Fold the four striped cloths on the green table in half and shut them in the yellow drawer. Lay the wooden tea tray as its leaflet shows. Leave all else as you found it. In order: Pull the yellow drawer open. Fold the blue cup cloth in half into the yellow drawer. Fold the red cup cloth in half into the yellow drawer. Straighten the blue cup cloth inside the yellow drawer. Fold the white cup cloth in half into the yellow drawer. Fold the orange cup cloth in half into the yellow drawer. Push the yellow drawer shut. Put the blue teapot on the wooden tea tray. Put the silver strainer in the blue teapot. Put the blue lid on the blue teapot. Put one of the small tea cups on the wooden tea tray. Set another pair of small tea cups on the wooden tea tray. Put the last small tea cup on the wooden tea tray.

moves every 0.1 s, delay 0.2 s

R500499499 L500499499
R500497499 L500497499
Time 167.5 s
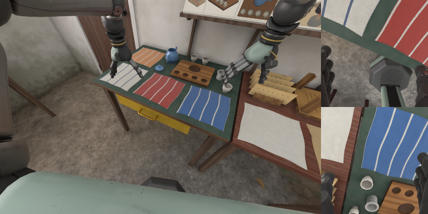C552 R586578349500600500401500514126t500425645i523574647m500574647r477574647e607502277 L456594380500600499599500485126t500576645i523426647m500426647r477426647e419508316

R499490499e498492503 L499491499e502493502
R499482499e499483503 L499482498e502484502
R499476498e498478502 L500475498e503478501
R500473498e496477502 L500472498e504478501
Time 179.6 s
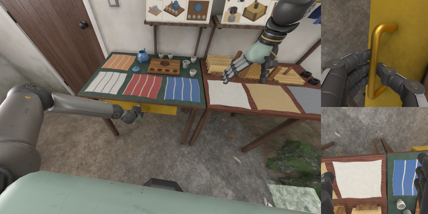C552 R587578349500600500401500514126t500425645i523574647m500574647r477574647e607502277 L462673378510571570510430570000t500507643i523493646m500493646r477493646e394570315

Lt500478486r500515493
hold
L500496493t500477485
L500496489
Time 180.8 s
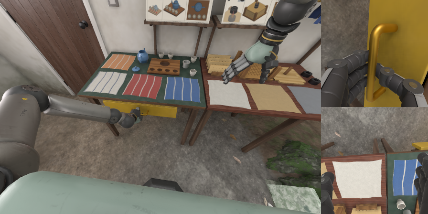C552 R586578348500600500401500514126t500425645i523574647m500574647r477574647e608502276 L461673371510571570509429570000t500504642i523496645m500493647r477496645e392571313

L497496474
L497496474e490503491
L497496474e490507489
L497496473e490506489
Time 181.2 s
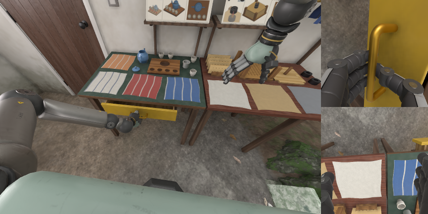C552 R586578348500600500401500514126t500425645i523574647m500574647r477574647e608502276 L460673364510571570509429570000t500504642i523496645m500493647r477496645e388572310

L497496472e490506489
L497496472e490507488
L497496472e491505489
L497497473e492505490
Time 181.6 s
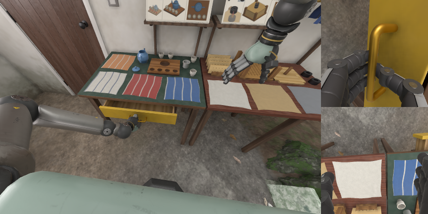C552 R586578348500600500401500514126t500425645i523574647m500574647r477574647e608502276 L459673357510571570509429570000t500504642i523496645m500493647r477496645e384575306

L497497473e491507488
L497496473e491509487
L497496473e492509487
L497496475e493510487
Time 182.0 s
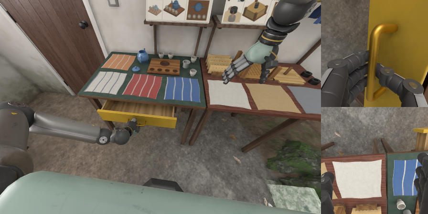C552 R586578348500600500401500514126t500425645i523574647m500574647r477574647e608502276 L458673349510571570509429570000t500504642i523496645m500494646r477496645e381578302

L497497475e494509488
L498497476e496508490
L498496476e497507492
L498496477e497506493
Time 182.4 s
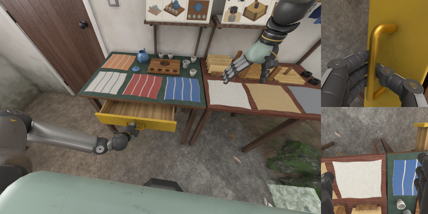C552 R586578348500600500401500514126t500425645i523574647m500574647r477574647e608502276 L457673343510571570509429570000t500504642i523496645m500493647r477496645e379582297

L498497479e498507493
L498497480e498508492
L498496481e498507493
L498496484
